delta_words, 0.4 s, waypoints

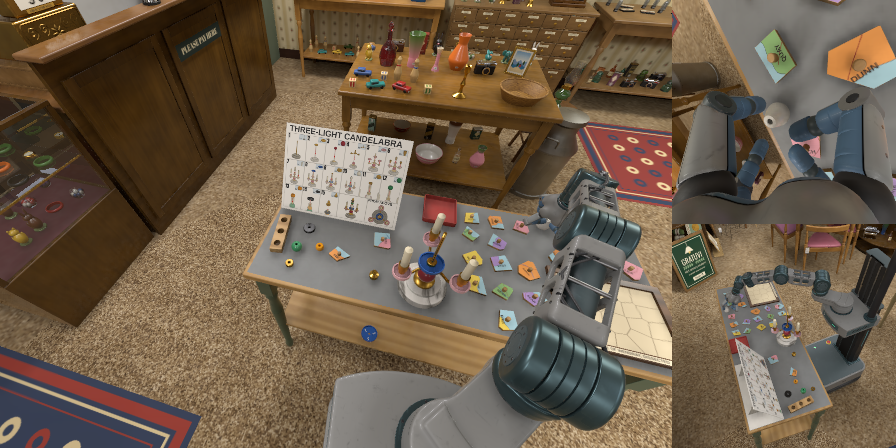R 704 737 626, 26 91 31, -96 29 -4, 47, tips 0 -45 158, 21 0 125, 0 21 124, -46 0 158. Base. Head 8 50. Camera 788, 0 77 64, 100 0 0

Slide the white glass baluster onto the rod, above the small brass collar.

R left 1 down 43 away 1 tipaway 0 close 1i500500500m500500500r500500500 B500500500 E499500
